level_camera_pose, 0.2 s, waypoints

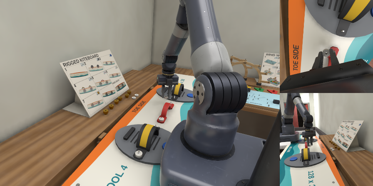R 160 411 873, 0 100 -1, 99 0 12, 24. Base. Camera 477, 1 42 91, 100 -3 0
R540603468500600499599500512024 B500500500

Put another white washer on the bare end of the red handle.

R547603467500600499600500508001
